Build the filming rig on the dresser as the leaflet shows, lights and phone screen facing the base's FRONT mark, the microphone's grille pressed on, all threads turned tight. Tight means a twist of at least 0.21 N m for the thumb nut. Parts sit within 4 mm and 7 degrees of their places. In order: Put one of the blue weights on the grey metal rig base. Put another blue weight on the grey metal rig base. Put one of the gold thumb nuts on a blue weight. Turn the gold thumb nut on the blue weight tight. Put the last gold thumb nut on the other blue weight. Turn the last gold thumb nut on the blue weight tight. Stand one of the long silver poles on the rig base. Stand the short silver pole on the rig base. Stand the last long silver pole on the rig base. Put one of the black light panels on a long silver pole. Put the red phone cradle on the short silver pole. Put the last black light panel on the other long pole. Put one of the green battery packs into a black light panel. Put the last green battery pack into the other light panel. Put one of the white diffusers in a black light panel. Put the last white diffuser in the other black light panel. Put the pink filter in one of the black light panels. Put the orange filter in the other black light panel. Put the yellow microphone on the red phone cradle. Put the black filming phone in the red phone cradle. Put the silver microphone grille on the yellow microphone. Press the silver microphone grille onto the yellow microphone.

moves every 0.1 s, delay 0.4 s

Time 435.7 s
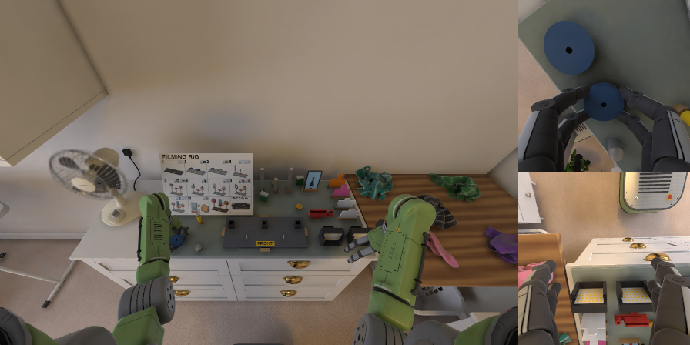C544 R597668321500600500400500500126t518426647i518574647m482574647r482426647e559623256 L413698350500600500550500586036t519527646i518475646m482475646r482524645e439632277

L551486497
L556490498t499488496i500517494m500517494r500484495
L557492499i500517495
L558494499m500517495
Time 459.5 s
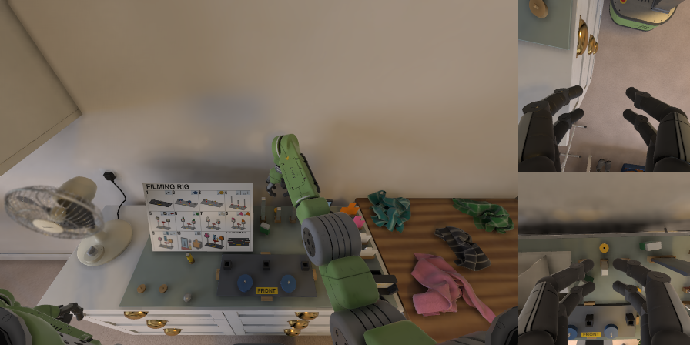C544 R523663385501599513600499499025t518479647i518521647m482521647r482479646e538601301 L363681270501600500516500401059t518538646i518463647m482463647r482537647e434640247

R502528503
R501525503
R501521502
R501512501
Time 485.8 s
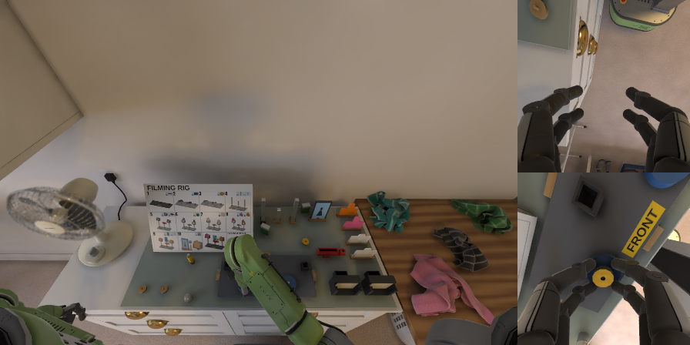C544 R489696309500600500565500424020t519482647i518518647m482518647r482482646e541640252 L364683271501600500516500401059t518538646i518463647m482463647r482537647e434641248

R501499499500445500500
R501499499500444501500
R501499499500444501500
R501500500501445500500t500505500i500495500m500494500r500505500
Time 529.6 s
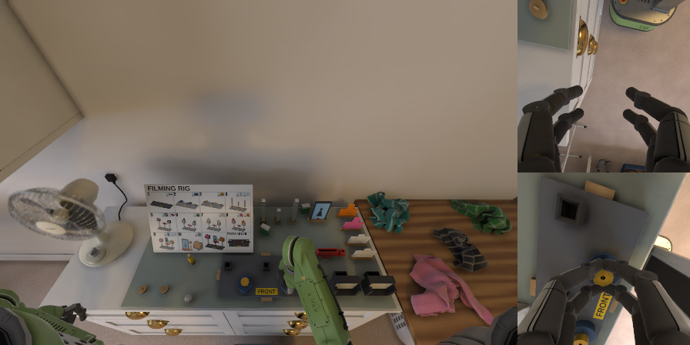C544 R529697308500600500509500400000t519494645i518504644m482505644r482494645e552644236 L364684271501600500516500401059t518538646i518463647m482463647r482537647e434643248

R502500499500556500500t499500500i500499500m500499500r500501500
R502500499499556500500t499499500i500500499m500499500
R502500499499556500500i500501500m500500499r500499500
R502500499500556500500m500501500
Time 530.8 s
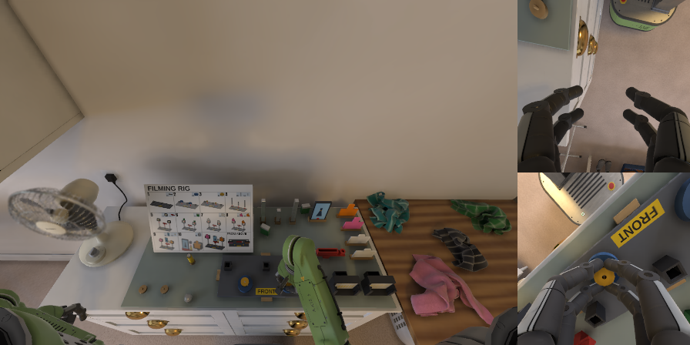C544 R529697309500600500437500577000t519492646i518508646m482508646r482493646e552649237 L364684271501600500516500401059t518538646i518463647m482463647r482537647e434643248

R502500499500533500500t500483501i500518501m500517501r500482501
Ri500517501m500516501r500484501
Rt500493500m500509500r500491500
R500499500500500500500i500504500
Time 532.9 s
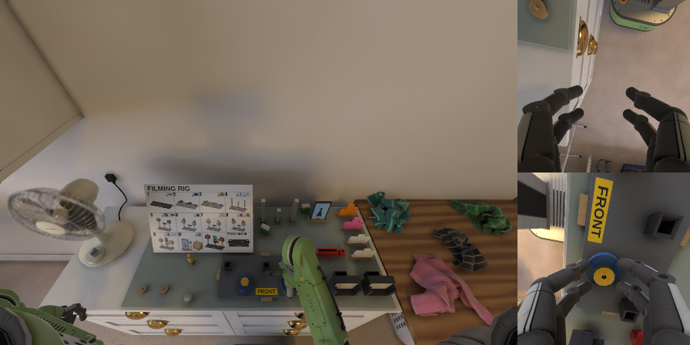C544 R529697309500600500460500591036t518474647i518526647m482526646r482474646e552649237 L364684271501600500516500401059t518538646i518463647m482463647r482537647e434643248

R500500502500444500500
R499500502500445500500
R498499501500445500500
R497499500501445500500
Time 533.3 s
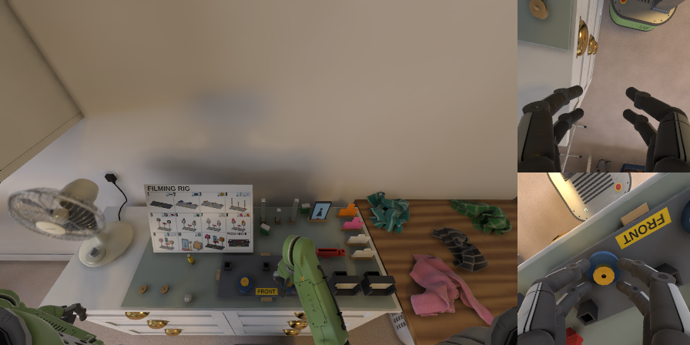C544 R529697310500600500402500520036t518474647i518526647m482526646r482474646e552648237 L364684271501600500516500401059t518538646i518463647m482463647r482537647e434643248

R496500499501444500500
R496500498500444500500
R497499497500445500500
R497499495500445500500
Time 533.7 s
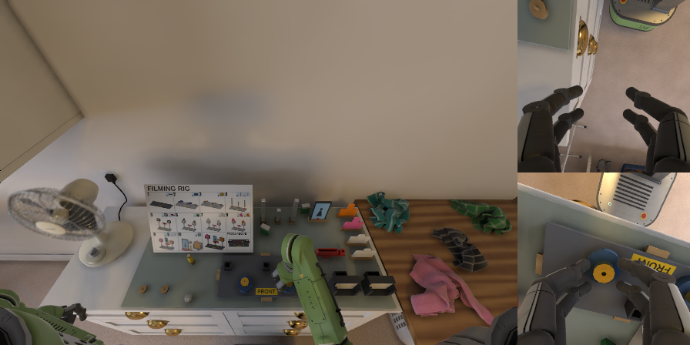C544 R527697310500600500414500449036t518474647i518526647m482526646r482474646e552646238 L364684271501600500516500401059t518538646i518463647m482463647r482537647e434643248

R498500494500445500500
R499500493501445500500
R501500492501444501500
R502499492500445500500
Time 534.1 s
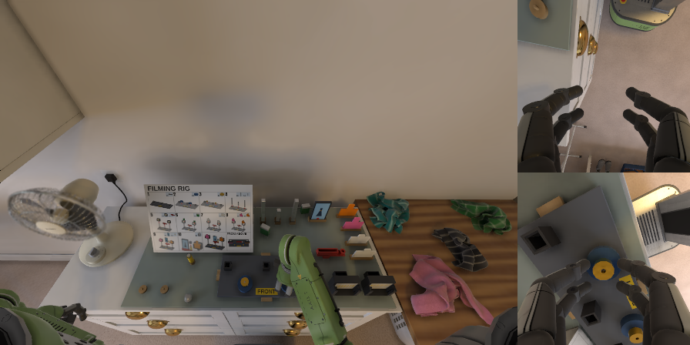C544 R525697309500600500491500400036t518474647i518526647m482526646r482474646e552645238 L364684271501600500516500401059t518538646i518463647m482463647r482537647e434643248

R504499493500445500500
R506500493500445500500t500503500i500497500m500498500r500503500
R507500495500444500500t500505500i500494500m500495500r500505500
R508500497500444500500t500505500
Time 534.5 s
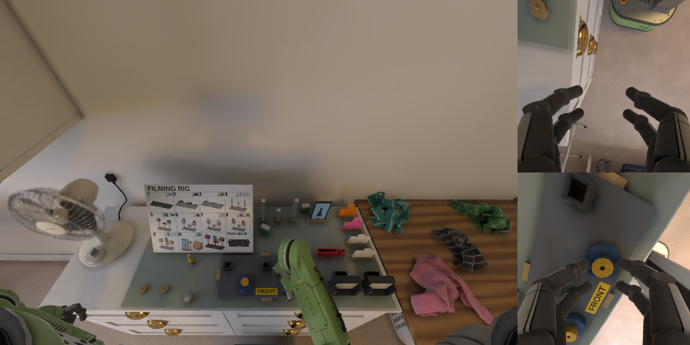C544 R525697306500600500560500420036t518474647i518526647m482526646r482474646e553643235 L364684271501600500516500401059t518538646i518463647m482463647r482537647e434643248

R509500499500445500500t500505500i500494500m500495500r500505500
R510500501501444500500t500499500i500499500m500495500r500505500
R509500502500444500500t500499500m500495500r500505500
R508499503500448500500m500495500r500505500
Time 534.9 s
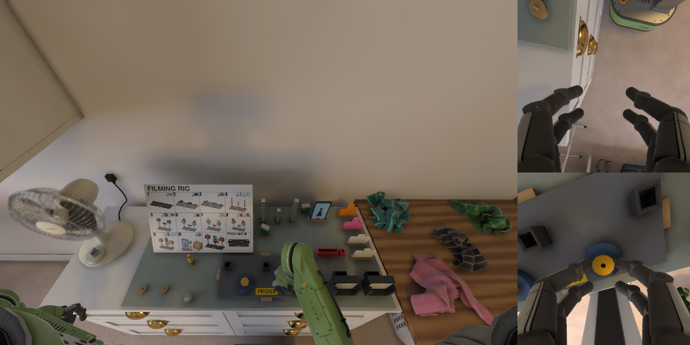C544 R528697304500600500600500502027t518479647i518522647m482522646r482478646e554640232 L364684271501600500516500401059t518538646i518463647m482463647r482537647e434643248

R504499503500468501500m500495500r500505500
R502500501500489500500m500495500r500505500
Rm500495500r500505500
Rm500495500r500505500
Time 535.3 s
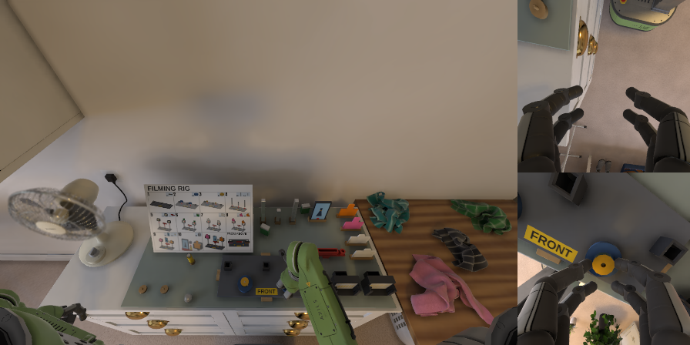C544 R531697305500600500574500567028t518478647i518522647m482517646r482483647e553638232 L364684271501600500516500401059t518538646i518463647m482463647r482537647e434643248

Rm500495500r500505500
Rm500495500r500505500
Rm500495500r500505500
Rt500508498i500488497m500491496r500509496
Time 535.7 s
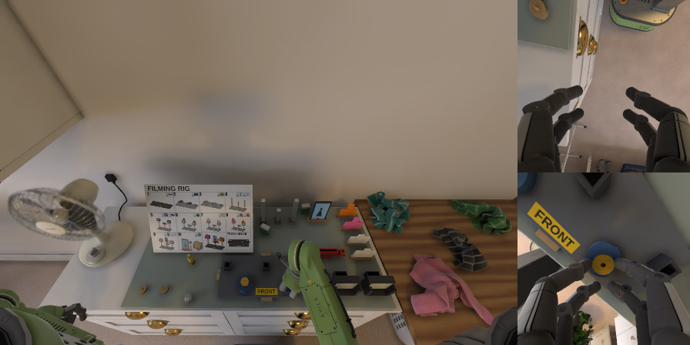C544 R532697306500600500567500574028t518478647i518522647m482510647r482490647e553637232 L364684271501600500516500401059t518538646i518463647m482463647r482537647e434643248

Rt500523491i500468485m500472482r500528482
Rt500534481i500453470m500458465r500542465
R499499498500513501500t500537478i500450464m500456460r500544460
R496499496500536500500m500456461r500544461
R494499496500551500500m500456462
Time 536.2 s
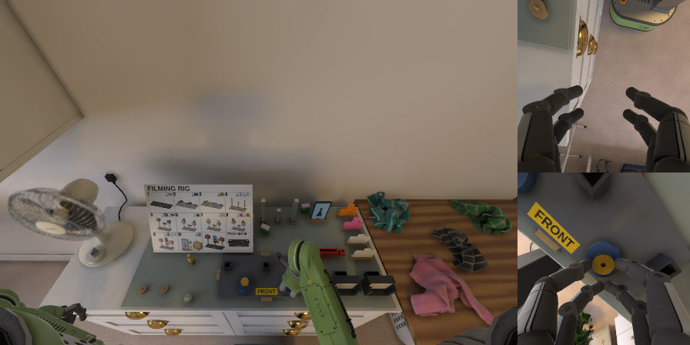C544 R532697306500600500567500574024t518480646i518520647m482506646r482494646e553637232 L364684271501600500516500401059t518538646i518463647m482463647r482537647e434643248

R492499497500556500500
R492499499500557500500
R492499500500558500500
R493499502500558500500
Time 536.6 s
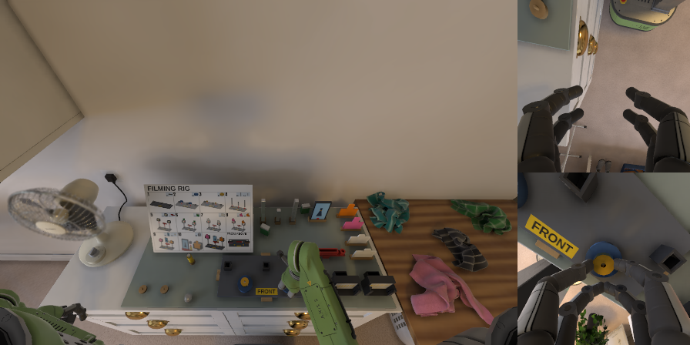C544 R530697305500600500589500546021t518482646i518519646m482504645r482496645e554639231 L364684271501600500516500401059t518538646i518463647m482463647r482537647e434643248

R494499504500557501500
R495499505501557500500
R496499506500557500500
R498499507500558500500
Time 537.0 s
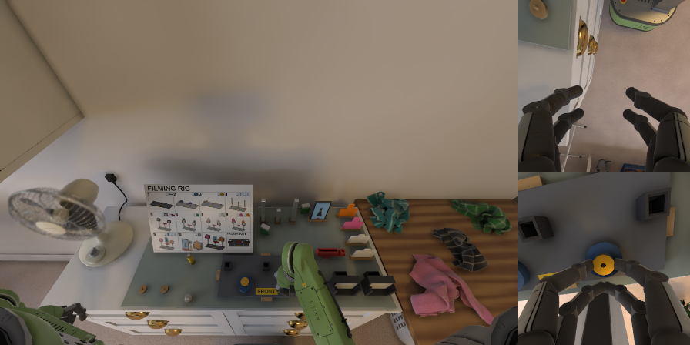C544 R527697304500600500593500463021t518482646i518519646m482504645r482496645e554641233 L364684271501600500516500401059t518538646i518463647m482463647r482537647e434643248

R500499508500558500500
R502499507500557500500
R504499507500557500500
R506499506500557500500
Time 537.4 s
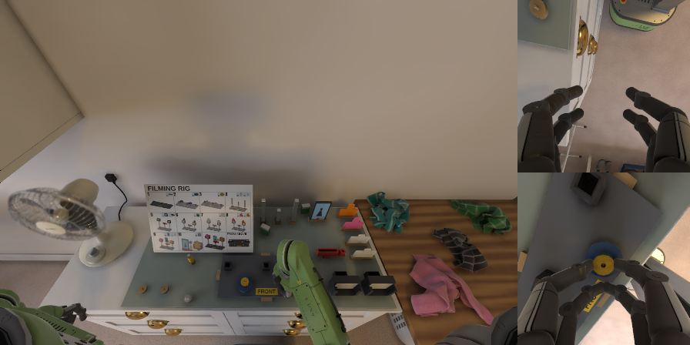C544 R524697308500600500521500402021t518482646i518519646m482504645r482496645e552644237 L364684271501600500516500401059t518538646i518463647m482463647r482537647e434643248

R507498505500558500500
R508499504500558500500
R509499502500557500500
R510498500500557500500
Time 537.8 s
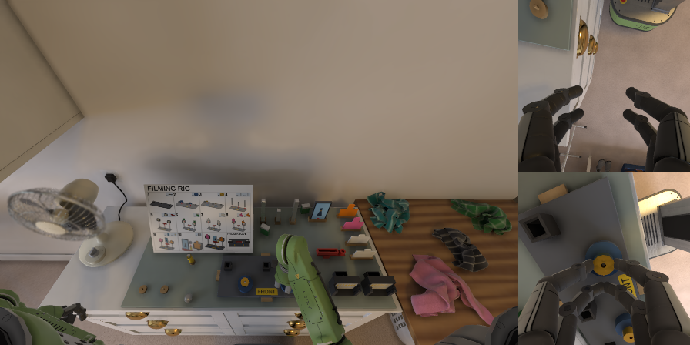C544 R525697311500600500449500414021t518482646i518519646m482504645r482496645e551646239 L364684271501600500516500401059t518538646i518463647m482463647r482537647e434643247

R510499498499557500500
R508499498499544500500
R504498498500522500500
hold
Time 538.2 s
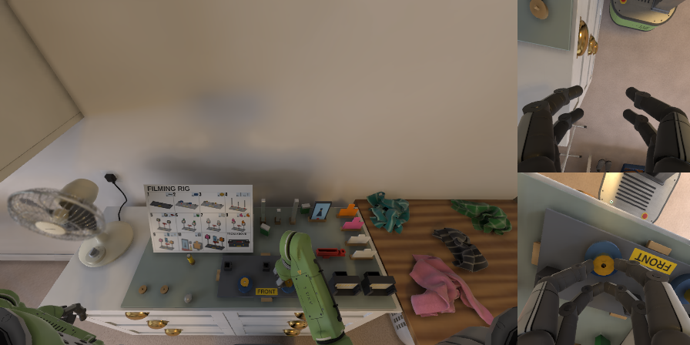C544 R528697313499600500401500483021t518482646i518519646m482504645r482496645e551647240 L364684271501600500516500401059t518538646i518463647m482463647r482537647e434643247

hold
R503498497500518500500
R505498496500533500500
R504499497499524500500
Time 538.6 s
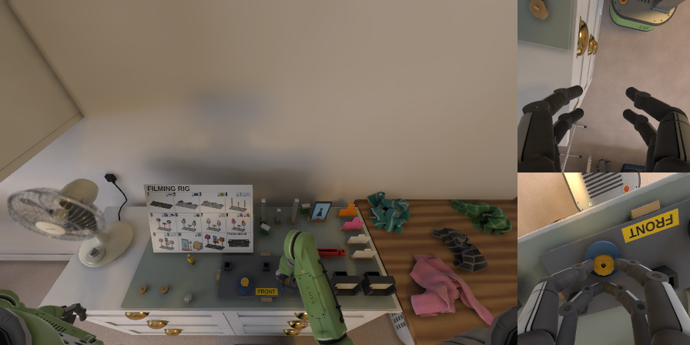C544 R530697313500600500406500534021t518482646i518519646m482504645r482496645e551648239 L364684271501600500516500401059t518538646i518463647m482463647r482537647e434643247

hold
R501498499500502500500
hold
hold
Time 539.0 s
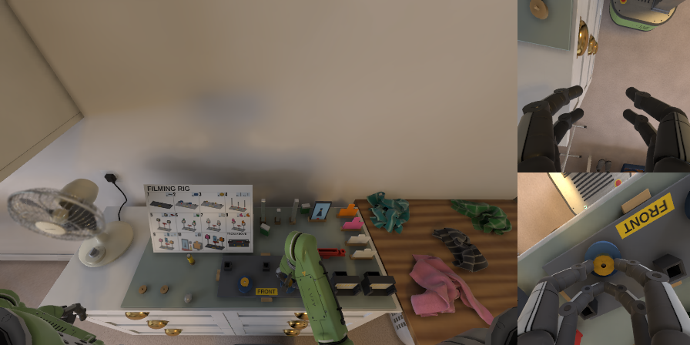C544 R531697312500600500419500559021t517482646i518519646m482504645r482496645e551648239 L364684271501600500516500401059t518538646i518463647m482463647r482537647e434643247

hold
Ri499450464
Ri499450464
R501497499i498450464
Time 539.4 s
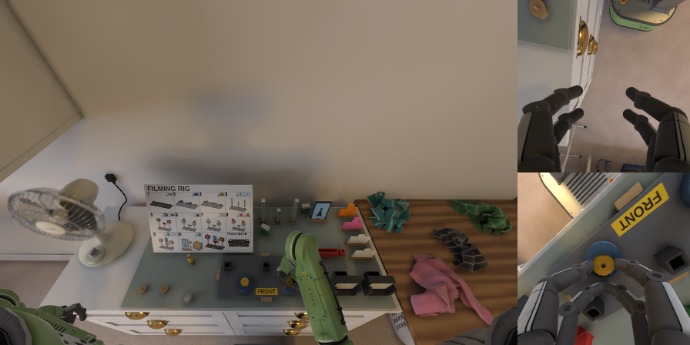C544 R531697312500600500421500561021t517482646i518519646m482504645r482496645e551648239 L364684271501600500516500401059t518538646i518463647m482463647r482537647e434643248

Ri498450464
Rt502535479i498450464
Ri498450464
Ri498450464
Rt501519491i499471486m500474484r500526484
Rt499500500i500499500m500499500r500501500
Rt500499500i500501500m500501500r500499500
Rt500499500i500501500m500501500r500499500
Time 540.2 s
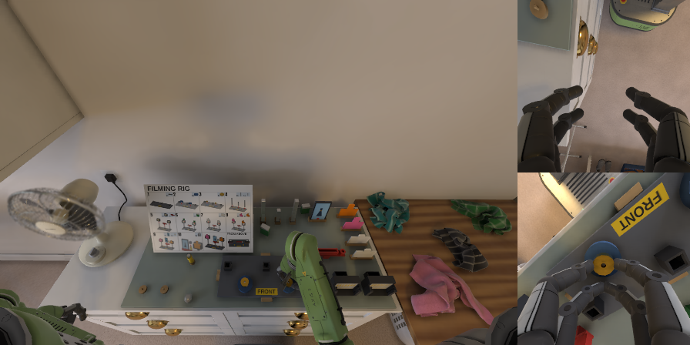C544 R531697312500600500421500561021t517481646i518519646m482505645r482495645e551648239 L364684271501600500516500401059t518538646i518463647m482463647r482537647e434643247

Rt500499499i500501499m500501499r500499499
Rt500498499i500501499m500501499r500499499
Rt501492500i500507499m500512500r500488500
Ri500507500m500516501r500484501
Rt501496501i500504500m500515501r500485501
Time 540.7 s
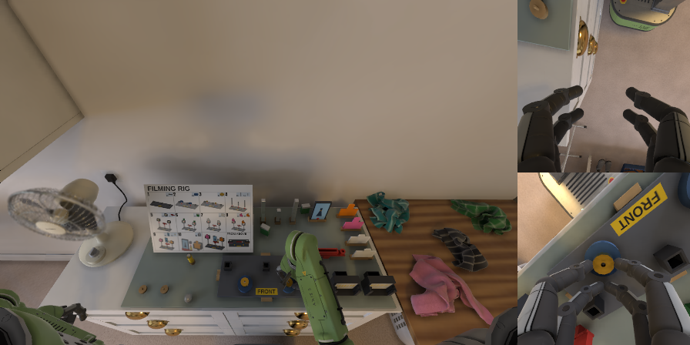C544 R531696312500600500421500562027t517479646i518522647m482507646r482493646e551648239 L364684271501600500516500401059t518538646i518463647m482463647r482537647e434643248

Rt501501501i500499501
R501494499t500503500i500497500
R500484499t500503500
R499476501500497500500t500504500i500497500m500499501r500501501
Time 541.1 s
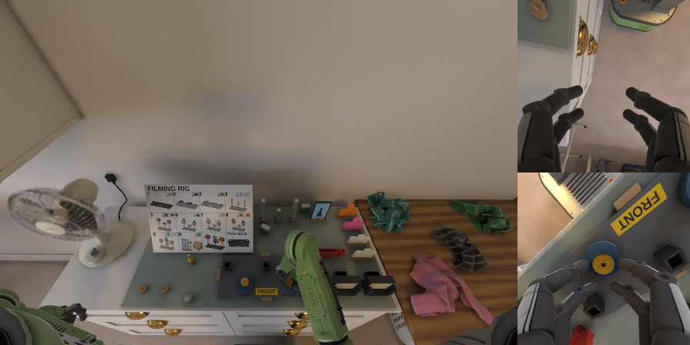C544 R531696312500600500421500562040t518471646i518528646m482522646r482478646e551648239 L364684271501600500516500401059t518538646i518463647m482463647r482537647e434643248

R498472506500493500500t500506499i500491498m500491498r500509498
R495470515501484499500t500501500i500498500m500499500r500501500
R489469528502473499500t500500501
R486470536503467499500t500499501m500503501r500497501
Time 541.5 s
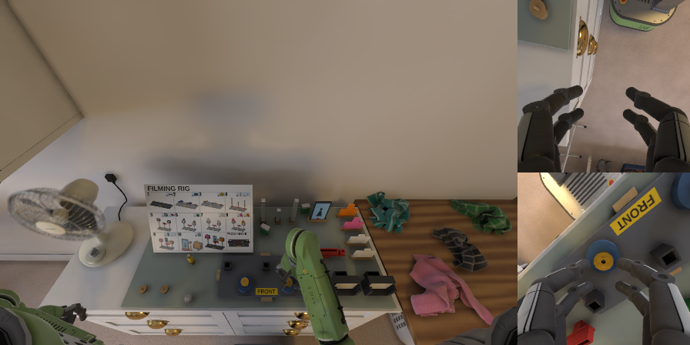C544 R531689313500600500419500559032t518476647i518524646m482524647r482476647e551647241 L364684271501600500516500401059t518538646i518463647m482463647r482537647e434643248

R486473538503464499500e489477533 Le500501500
R487476536504464500500
R487478533504464500500
R488480532504463501500
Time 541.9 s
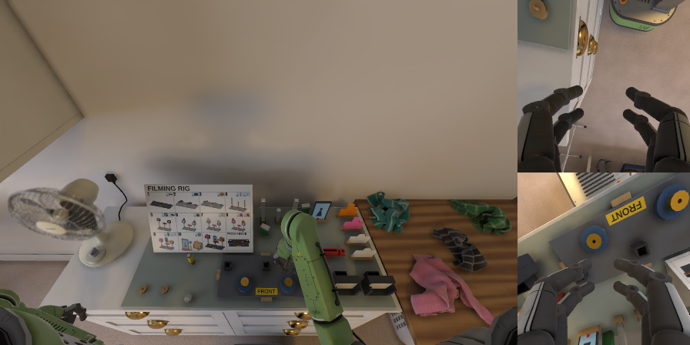C544 R526676326501600504402500522029t518477647i518522646m482523646r482477646e547642253 L364684271501600500516500401059t518538646i518463647m482463647r482537647e434643248

R489480532504463501500
R489481532504463502500
R488481533504464502500
R488482533504464503500
